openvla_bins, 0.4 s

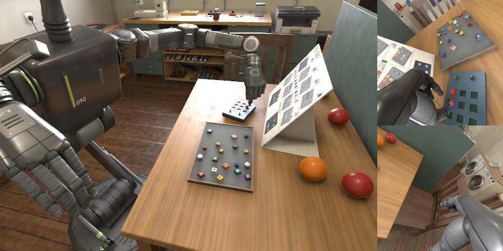R -197 87 349, 4 80 60, 87 27 -42, 96, tips 15 -12 123, 21 106 124, 4 106 125, -13 107 122, -28 104 102. L 263 -112 961, 4 80 60, -3 -60 80, 13, tips 15 -27 124, 15 -66 125, 7 -43 74, -10 -40 66, -21 -39 60. Camera 560, -4 -80 -60

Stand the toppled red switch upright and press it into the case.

128 128 128 128 128 128 255 128 128 128 128 128 128 128 128 128 128 128 128 128 128 128 127 130 129 125 66 81 27 128 127 128 128 129 128 128 128 129 128 129 128 129 128 128
